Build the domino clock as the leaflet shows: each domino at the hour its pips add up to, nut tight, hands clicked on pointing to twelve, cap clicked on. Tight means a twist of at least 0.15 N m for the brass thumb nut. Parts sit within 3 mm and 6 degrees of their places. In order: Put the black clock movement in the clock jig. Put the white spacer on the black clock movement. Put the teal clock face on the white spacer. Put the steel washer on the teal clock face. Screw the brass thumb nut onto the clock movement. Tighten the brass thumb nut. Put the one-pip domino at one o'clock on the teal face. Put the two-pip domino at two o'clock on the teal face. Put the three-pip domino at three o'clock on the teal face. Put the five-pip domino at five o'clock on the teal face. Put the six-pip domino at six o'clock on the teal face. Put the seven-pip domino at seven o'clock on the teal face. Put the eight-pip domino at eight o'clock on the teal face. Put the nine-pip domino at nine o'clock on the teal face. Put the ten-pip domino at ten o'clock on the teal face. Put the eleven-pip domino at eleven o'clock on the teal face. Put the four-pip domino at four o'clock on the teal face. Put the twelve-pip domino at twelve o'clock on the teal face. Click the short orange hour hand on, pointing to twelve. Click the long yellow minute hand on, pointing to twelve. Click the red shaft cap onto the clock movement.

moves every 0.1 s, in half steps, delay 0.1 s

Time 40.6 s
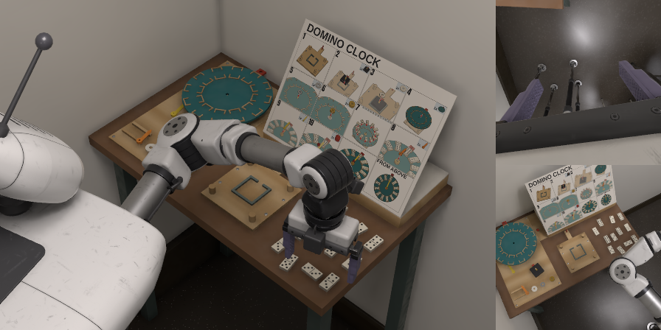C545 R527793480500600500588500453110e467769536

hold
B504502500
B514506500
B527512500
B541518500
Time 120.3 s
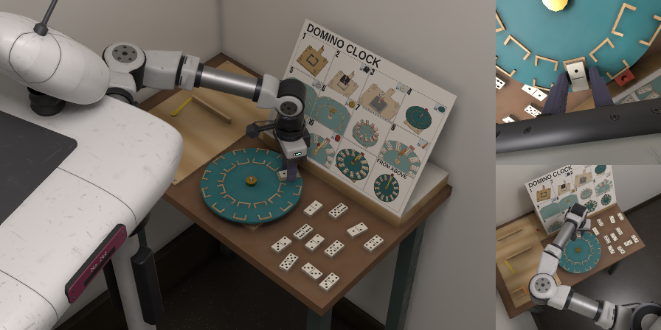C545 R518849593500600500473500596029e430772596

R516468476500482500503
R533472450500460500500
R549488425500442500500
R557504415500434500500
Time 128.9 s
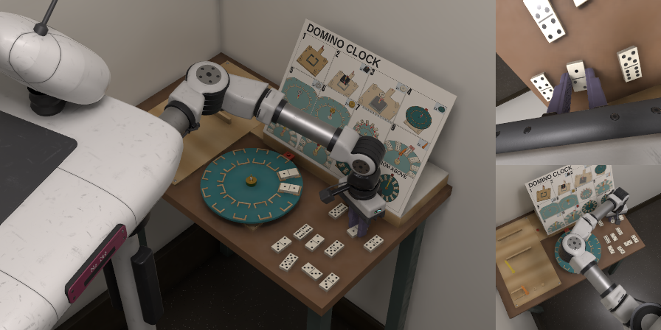C545 R555858557500600500447500585021e474776584

R500490500
R500468500
R491444503500488500500
R474424510500468500500
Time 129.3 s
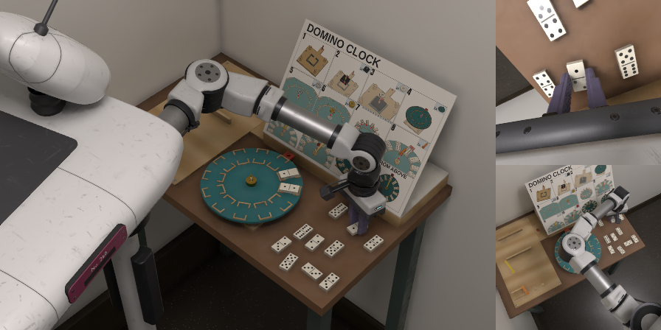C545 R555854557500600500447500585021e473775585

R450430518500442500500
R431458526500416500500
R417488530500398500500
R410500532500392500500
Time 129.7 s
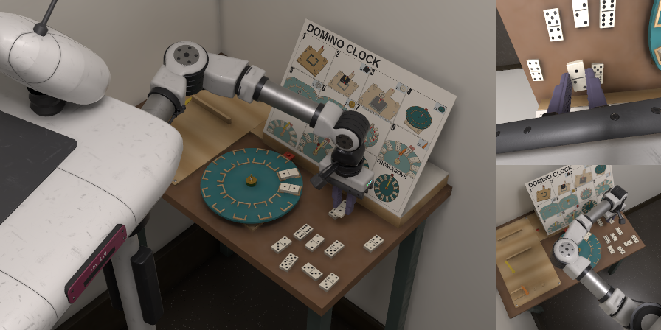C545 R545843561500600500415500553021e464766588

R410502532500390500500
R410500532499390502500e415476517
R412500531497392501500
R412500531500392500500
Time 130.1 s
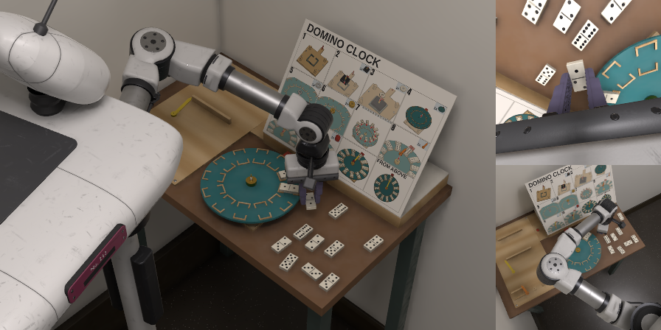C545 R526843567500600500402500480021e446760592

R422508528500406500500
R446518518499434502500
R472524510497464501500
R491516503
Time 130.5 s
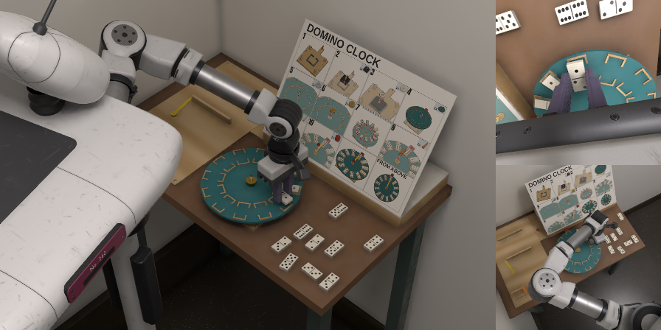C545 R513845571500600500428500430021e432755593

R497506501
hold
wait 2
R500502500
R501506498502498501500
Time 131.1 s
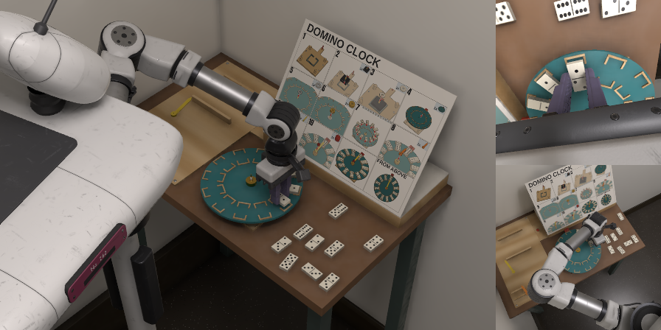C545 R512846571500600500430500428021e431756593

R501510498
R500512500500500500500
R500512500
R500510500
